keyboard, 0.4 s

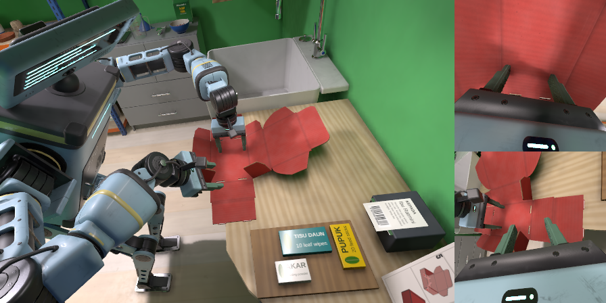R -113 554 475, 55 70 45, 30 34 -89, 57. L -72 645 679, 0 100 -2, -100 0 2, 78. Base. Camera 1460, -10 69 71, 99 14 0

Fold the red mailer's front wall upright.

R> a34 f54 s39 k10 e6 j7
